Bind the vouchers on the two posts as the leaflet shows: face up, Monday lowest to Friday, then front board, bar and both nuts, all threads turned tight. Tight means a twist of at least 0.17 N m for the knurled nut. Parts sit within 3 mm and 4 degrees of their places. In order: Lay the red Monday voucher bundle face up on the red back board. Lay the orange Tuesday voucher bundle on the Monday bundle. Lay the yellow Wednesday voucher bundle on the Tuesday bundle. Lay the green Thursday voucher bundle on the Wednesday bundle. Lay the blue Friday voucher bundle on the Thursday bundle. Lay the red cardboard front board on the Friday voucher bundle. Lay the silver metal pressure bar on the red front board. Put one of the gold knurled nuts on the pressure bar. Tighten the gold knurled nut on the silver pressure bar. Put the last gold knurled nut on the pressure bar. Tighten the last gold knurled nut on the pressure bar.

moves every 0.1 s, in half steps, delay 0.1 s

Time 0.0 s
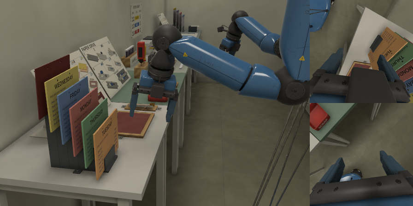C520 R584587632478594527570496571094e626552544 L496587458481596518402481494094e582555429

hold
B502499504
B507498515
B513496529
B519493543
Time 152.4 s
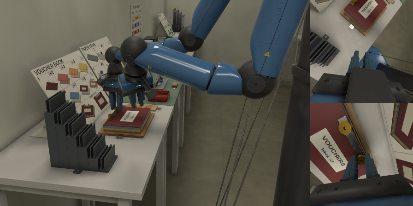C520 R459623566500600500413500549023e534544549 L485589489498585553593482531015e562553436

R501500501500610500500
R501500501501610501500
R500500500501604501510
R500500500500568500500
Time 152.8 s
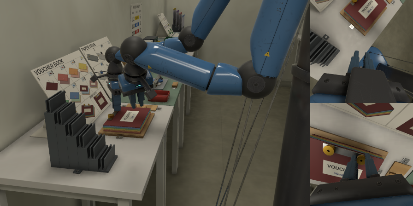C520 R459623566500600500478500598023e535544549 L485589488498585553593482531015e562553436

R500500500500530500500
hold
R500500500500502500500
hold
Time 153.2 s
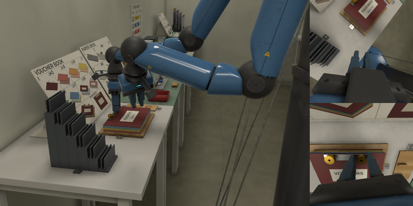C520 R459623566500600500501500600033e534544549 L485589489498585553593482531015e562553436

hold
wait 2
R500500500500454500500
R500500500500406500500
R500498500500390500500
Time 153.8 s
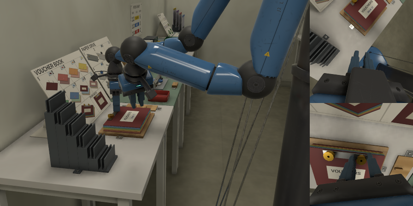C520 R459623566500600500477500597033e534544549 L485589489498585553593482531015e562553436

R503498500500390500500
R503500500500390500500
R500500500500390500500
R500498500500390500500
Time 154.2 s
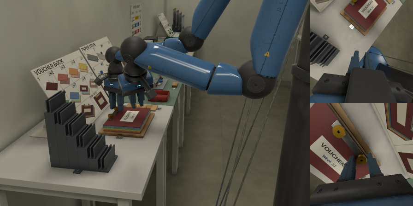C520 R459623566500600500412500548033e535545549 L485589489498585553593482531015e562553436

R500498500500390500500
R500500500500390500500
R500500500500390500500
R500498500500390500500
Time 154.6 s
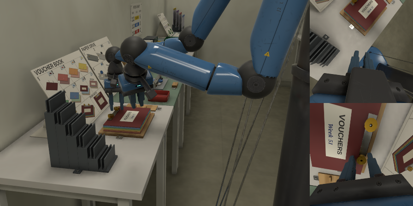C520 R459623566500600500406500467033e535545549 L485589489498585553593482531015e562553436

R500498500500390500500
R500500500500390500500
R500500500501388499500
R500498500501390499500
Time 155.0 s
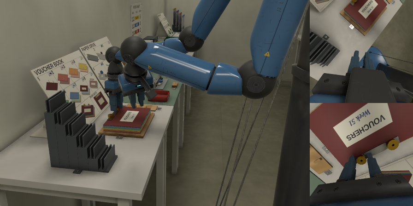C520 R459623566500600500461500408033e535545549 L485589489498585553593482531015e562553436

R500498500499390499500
R500500500499390499500
R500500500500390500500
R501500499500390500500
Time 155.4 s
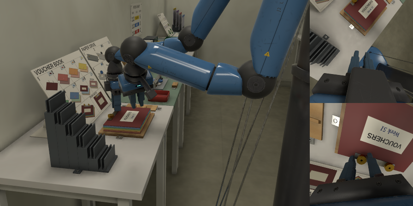C520 R459622566500600500542500409033e534544549 L485589489498585553593482531015e562553436

R501498499500390500500
R500498500500390500500
R500500500500390500500
R500500500500390500500
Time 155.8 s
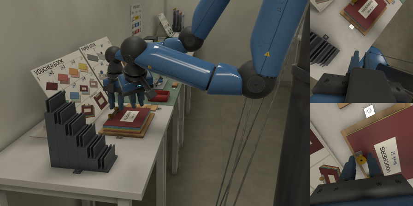C520 R459622566500600500596500471033e534544549 L485589489498585553593482531015e562553436

R501500501500390500500
R501498501500390500500
R500498500500396500483
R500500500500430500500
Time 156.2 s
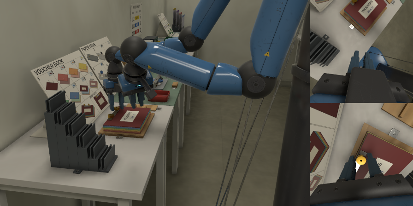C520 R459622566500600500586500551033e535545549 L485589489498585553593482531015e562553436

R500500500500478500500
R500498500500538500500
R500498500500586500500
R500500500500606500500
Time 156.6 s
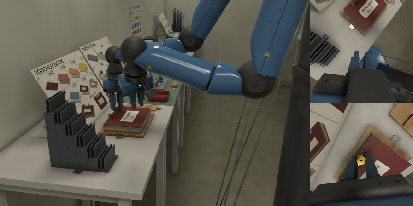C520 R459622566500600500587500550023e535544549 L485589489498585553593482531015e562553436

R500500500500610500500
R500500500501610501500
R500500500501610501490
R500500500500610500500
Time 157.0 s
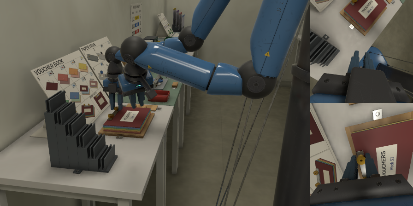C520 R459622566500600501595500470023e534544549 L485589489498585553593482531015e562553436

R500500500500612500500
R500500500500610500500
R500500500500610500500
R500500500500610500500
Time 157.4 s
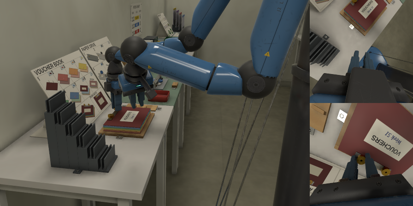C520 R459622566500600500541500409023e534544549 L485589489498585553593482531015e562553436

R500500500501610501500
R500500500501610501500
R500500500500610500500
R500500500500610500500
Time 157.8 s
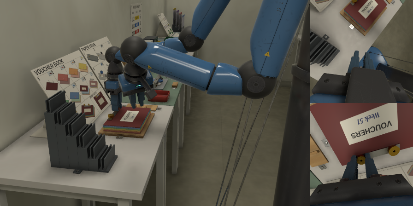C520 R459622566500600500460500408023e535545549 L485589489498585553593482531015e562553436

R500500500500612500500
R500500500500610500500
R500500500501610501500
R500500500501610501500
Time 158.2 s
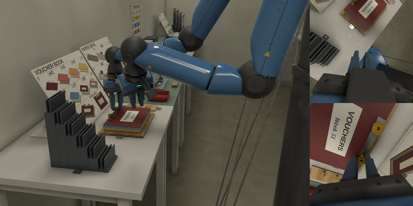C520 R459623566500600500405500469023e534544549 L485589489498585553593482531015e562553436

R500500500500610500500
R500500500500612500500
R500500500500610500500
R500500500501610501500
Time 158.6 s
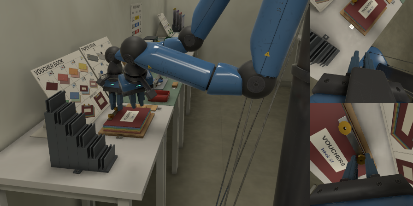C520 R459623566501600500413500550023e534544549 L485589489498585553593482531015e562553436

R500500500501610501500
R500500500500610500500
R500500500500604500510
R500500500500570500509
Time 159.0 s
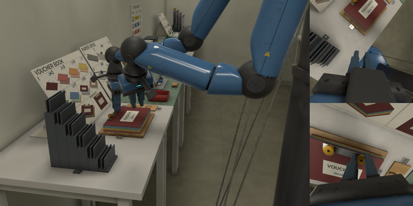C520 R459623566501600500478500597023e534544549 L485589489498585553593482531015e562553436

R500500500501530501500
R500500500501508501500
R501500499500502500500
hold
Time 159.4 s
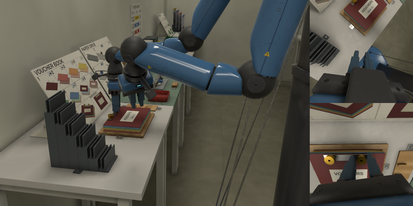C520 R459623566500600501501499600032e535544549 L485589489498585553593482531015e562553436

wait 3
R501498501500454500500
R501498501500406500500
R500500500500390500500
R500500500500390500500
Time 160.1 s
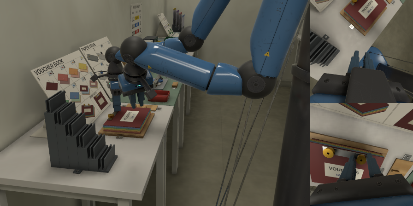C520 R459623566500600501467500594032e535545549 L485589489498585553593482531015e562553436

R500498500500390500500
R500498500499390499500
R500500500499390499500
R500500500500390500500
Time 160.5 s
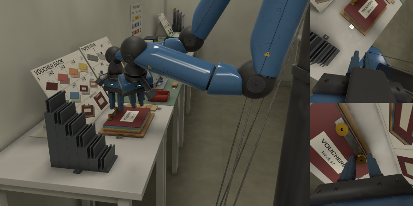C520 R459623566500600500408500539032e535544549 L485589489498585553593482531015e562553436

R501500499500390500500
R501498499500390500500
R500498500500390500500
R500500500500390500500
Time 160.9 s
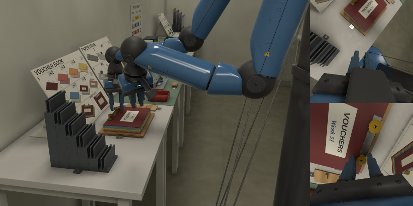C520 R459623566500600500409500458032e535545549 L485589489498585553593482531015e562553436

R500500500500390500500
R500498500500390500500
R500498500500390500500
R500500500501390499500
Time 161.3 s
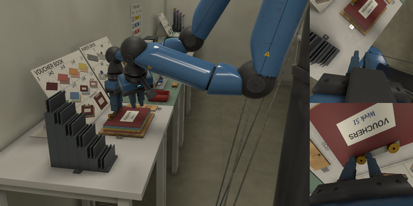C520 R459622566500600500471500404032e535545549 L485589489498585553593482531015e562553436

R500500500501390499500
R500498500500390500500
R500498500499390499500
R500500500500390500500
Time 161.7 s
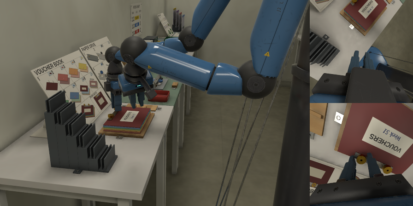C520 R459622566500600501551501414032e535545548 L485589489498585553593482531015e562553436

R500500500500388500500
R503500500500390500500
R500498500500390500500
R500498500500390500500
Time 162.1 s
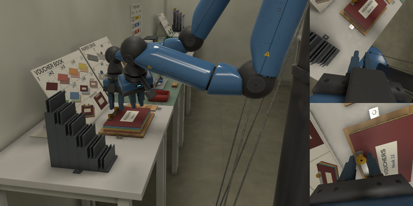C520 R459622566500600500598500481032e535545549 L485589489498585553593482531015e562553436

R500498500500390500500
R500500500500396500484
R500500500500432500500
R500500500500478500500
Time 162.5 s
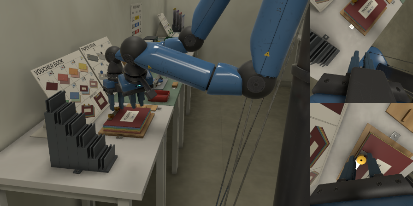C520 R459622566500600500581500559032e535545549 L485589489498585553593482531015e562553436

R500500500500538500500
R500500500500586500500
R500500500500606500500
R500500500500610500500
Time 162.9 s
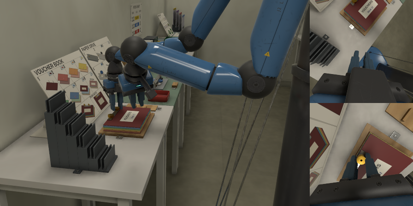C520 R459622566500600500591500541024e534544549 L485589489498585553593482531015e562553436

R500500500500610500490
R500500500500610500500
R500500500500610500500
R500500500500610500500
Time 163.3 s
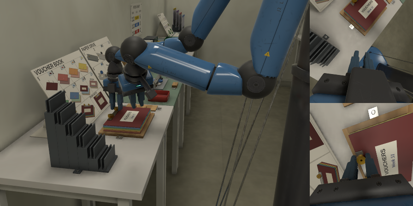C520 R459622566500600500591500460024e534544549 L485589489498585553593482531015e562553436

R500500500501610501500
R500500500501612501500
R500500500500610500500
R500500500500610500500
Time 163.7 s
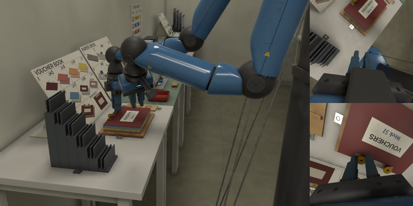C520 R459622566500600500531500405023e535545549 L485589489498585553593482531015e562553436

R500500500500610500500
R500500500500610500500
R500500500500610500500
R500500500500610500500
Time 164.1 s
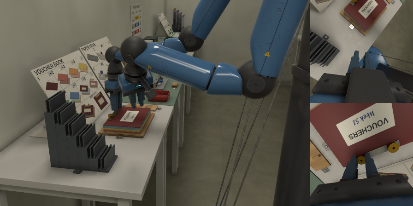C520 R459622566500600500450500413023e535545549 L485589489498585553593482531015e562553436

R500500500500612500500
R500500500500610500500
R500500500500610500500
R500500500500610500500
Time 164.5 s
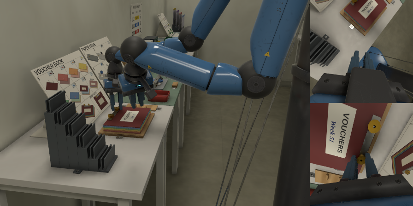C520 R459622566500600500402500479023e534544549 L485589489498585553593482531015e562553436

R500500500500610500500
R500500500500610500500
R501500501501610501500
R501500501500610500500
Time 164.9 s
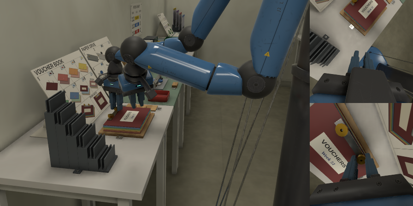C520 R459622566500600500419500558023e534544549 L485589489498585553593482531015e562553436

R500500500500612500500
R500500500501604499510
R500500500500568500509
R500500500500530500500
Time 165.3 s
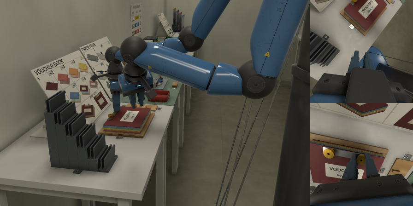C520 R459623566500600500487500599023e534544549 L485589489498585553593482531015e562553436

hold
hold
hold
hold
hold
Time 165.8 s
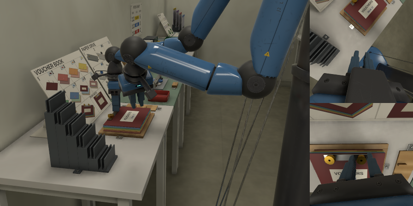C520 R459623566500600500501500600032e534544549 L485589489498585553593482531015e562553436

R503500500500454500500
R503500500500408500500
R500500500500392500500
R500498500500390500500
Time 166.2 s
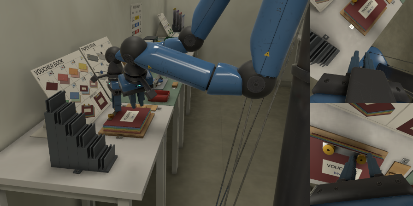C520 R459623566500600500458500591032e535544549 L485589489498585553593482531015e562553436

R500498500500388500500
R500500500500390500500
R500500500500390500500
R500500500500390500500
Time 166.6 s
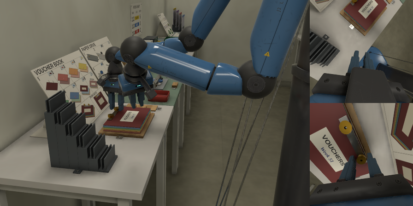C520 R459623566500600501404500529032e535545549 L485589489498585553593482531015e562553436

R500500500500390500500
R500500500499390499500
R500498500499390499500
R500498500500390500500
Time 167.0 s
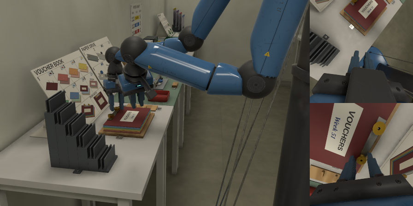C520 R459623566500600500415500448032e534544549 L485589489498585553593482531015e562553436

R501500499500390500500
R501500499500390500500
R500500500500390500500
R500500500500390500500
